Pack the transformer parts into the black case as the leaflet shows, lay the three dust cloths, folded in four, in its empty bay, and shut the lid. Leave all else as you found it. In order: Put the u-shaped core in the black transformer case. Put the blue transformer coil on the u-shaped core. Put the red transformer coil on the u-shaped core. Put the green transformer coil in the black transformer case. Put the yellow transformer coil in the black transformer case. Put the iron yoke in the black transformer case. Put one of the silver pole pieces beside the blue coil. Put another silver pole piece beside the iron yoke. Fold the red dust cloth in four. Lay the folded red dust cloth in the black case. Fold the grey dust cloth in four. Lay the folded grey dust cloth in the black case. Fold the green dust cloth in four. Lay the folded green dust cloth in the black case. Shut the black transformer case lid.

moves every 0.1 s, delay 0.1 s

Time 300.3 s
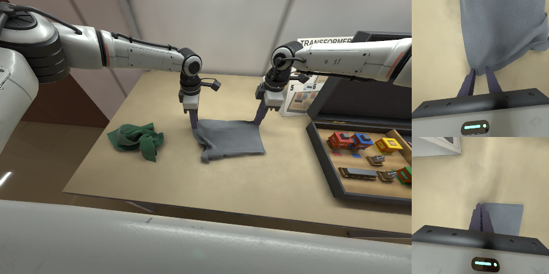C554 R554610348500600499490499400003e594522289 L487616351500600500497500400030e429522309 E506554

hold
L499506500500500500493
hold
L499505500500500501493
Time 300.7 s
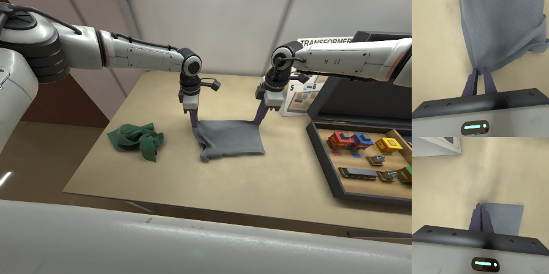C554 R554610348500600499490499400003e594522289 L487616351501600500497500400017e429522309 E506554

hold
L499506500500499500497
hold
L499505499500500500497
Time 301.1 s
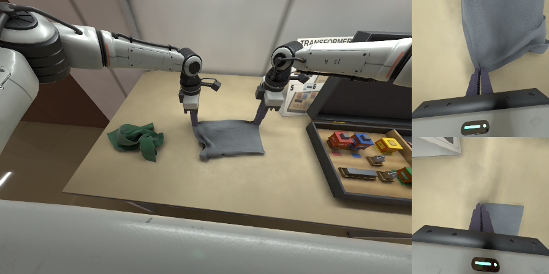C554 R554610348500600499490499400003e594522289 L487616351500600500497500400005e430522309 E506554

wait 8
L499506499
hold
hold
hold
R500494498 L499498498499501501500
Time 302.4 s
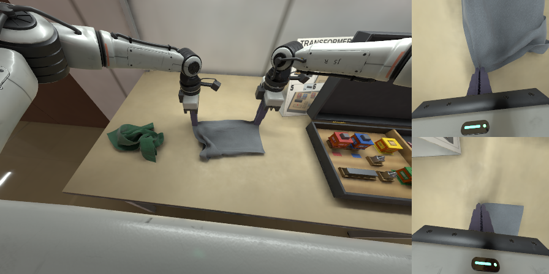C554 R554610348500600499490499400003e594522289 L487616351501600501497501400002e429522309 E506554

R499486495 L499490497499502501500
R499479493 L501479497500502500500
R499474491 L501471496500503500500
R499472491500501500500 L501469495e497482496
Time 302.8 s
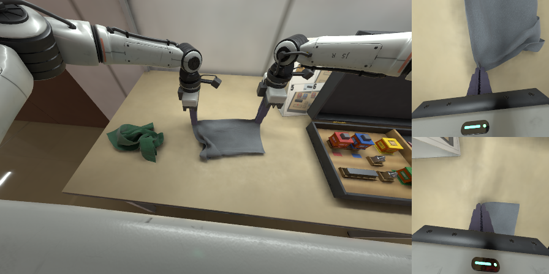C554 R553603346500600500490500400003e597517287 L487609350500600500495500400002e428518308 E506554

R499472491 L501470495499502500500e498482496
R499472491500500499500 L500470495e497484496
R499472490 L500470494500501500500e496484495
R499473490 L500471493
